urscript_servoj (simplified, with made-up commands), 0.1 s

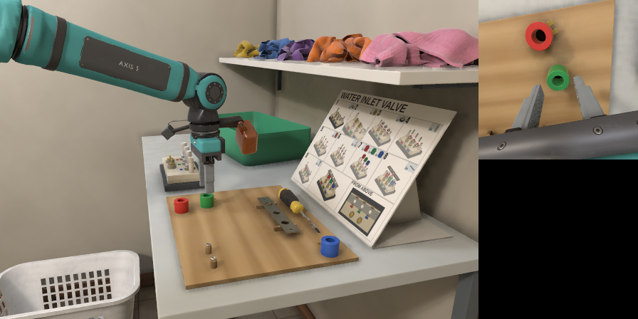R joints -6 9 100 0 71 20, 731 68 65, 0 0 -100, 25 97 0, 42. Camera 323 -680 376, 54 80 -28, 83 -56 -1
servoj([-0.1021, 0.1519, 1.7378, -0.0024, 1.2460, 0.3571])
rq_move(157)

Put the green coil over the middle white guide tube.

servoj([-0.1019, 0.1521, 1.7389, -0.0025, 1.2450, 0.3570])
rq_move(151)
